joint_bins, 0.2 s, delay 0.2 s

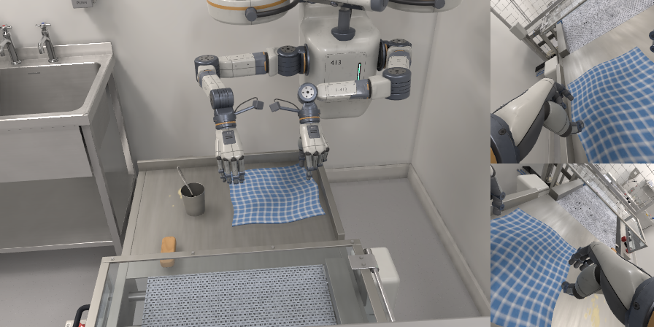R joints 84 88 -80 103 87 -59 11, 442 -377 981, -2 3 -100, 100 10 -2, 39, tips 15 20 124, 21 74 125, 4 74 125, -12 75 122, -28 77 109. L joints 95 -14 -93 80 58 -91 106, 428 -178 969, 2 -11 -99, -99 -17 0, 32, tips 15 -15 124, 15 -79 125, 6 -44 74, -10 -40 66, -21 -39 60. Torso joints 553. Camera 1611 -376 1837, -82 2 -58, 5 100 -5

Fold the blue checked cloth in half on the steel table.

126 128 127 127 129 131 127 104 128 128 128 128 128 128 128 128 128 128 128 128 128 128 128 127 128 127 128 127 129 129 85 128 128 128 128 128 128 128 128 128 128 128 128 128 128 128 128
